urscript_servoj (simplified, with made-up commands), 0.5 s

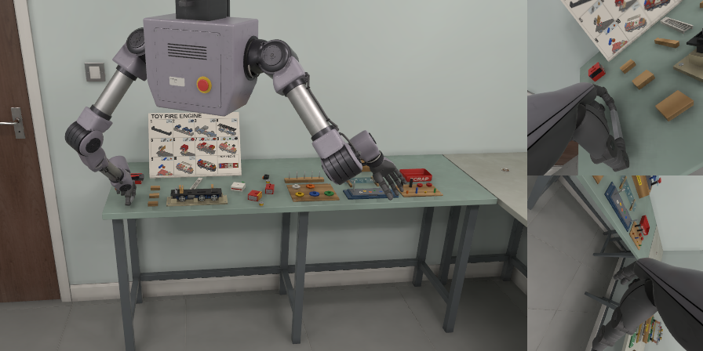R joints -26 41 110 0 -66 6, 321 -552 192, -23 -61 -76, 95 2 -30, 96, tips 15 -12 123, 26 105 124, 5 106 125, -16 106 122, -40 102 103. L joints -37 24 83 -26 -19 71, 205 466 7, 0 0 -100, -88 -48 0, 29, tips 15 -16 110, 24 -76 110, 5 -43 72, -11 -40 64, -27 -38 57. Torso joints 646. Base. Camera -1336 -745 934, 85 35 -39, 38 -92 2
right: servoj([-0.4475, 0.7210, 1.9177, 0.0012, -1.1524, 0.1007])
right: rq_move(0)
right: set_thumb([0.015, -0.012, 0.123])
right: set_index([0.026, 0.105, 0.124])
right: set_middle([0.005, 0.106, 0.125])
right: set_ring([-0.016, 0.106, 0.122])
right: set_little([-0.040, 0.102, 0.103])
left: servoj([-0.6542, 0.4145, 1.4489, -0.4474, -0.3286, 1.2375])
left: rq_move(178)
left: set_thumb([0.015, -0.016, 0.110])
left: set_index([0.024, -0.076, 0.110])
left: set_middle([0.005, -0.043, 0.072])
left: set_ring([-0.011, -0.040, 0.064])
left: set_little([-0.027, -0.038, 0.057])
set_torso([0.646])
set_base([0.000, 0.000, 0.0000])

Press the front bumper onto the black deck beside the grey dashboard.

right: servoj([-0.4475, 0.7232, 1.9175, 0.0025, -1.1523, 0.1017])
left: servoj([-0.6981, 0.3275, 1.8102, -0.3546, -0.6632, 1.0724])
left: rq_move(220)
left: set_thumb([0.016, -0.023, 0.107])
left: set_index([0.024, -0.068, 0.107])
left: set_middle([0.005, -0.043, 0.066])
left: set_ring([-0.011, -0.041, 0.058])
left: set_little([-0.027, -0.038, 0.054])
